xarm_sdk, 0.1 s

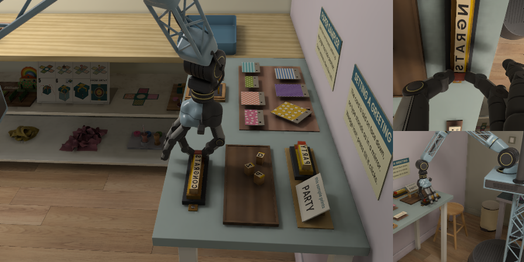R 653 232 41, -7 3 -100, -98 18 8, 14, tips 0 -18 174, 30 94 176, 0 20 176, -30 96 176. Base. Camera 570 -680 731, 7 82 -56, 99 -10 -3
arm.set_servo_cartesian([652.9, 231.6, 41.2, 175.6, 0.8, -100.4])
arm.set_gripper_position(81)
arm.move_thumb(0.0, -18.2, 174.0)
arm.move_index(30.3, 94.2, 176.3)
arm.move_middle(0.0, 19.6, 176.5)
arm.move_ring(-30.3, 95.9, 176.2)
base.move(0.0, 0.0, 0.0)

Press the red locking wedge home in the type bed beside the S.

arm.set_servo_cartesian([652.0, 230.7, 31.4, 175.4, 0.6, -100.5])
arm.set_gripper_position(0)
arm.move_thumb(0.0, 8.8, 161.4)
arm.move_index(30.3, 94.1, 176.4)
arm.move_middle(0.0, -22.5, 153.7)
arm.move_ring(-30.3, 95.5, 176.3)
base.move(0.2, 0.0, 0.0)
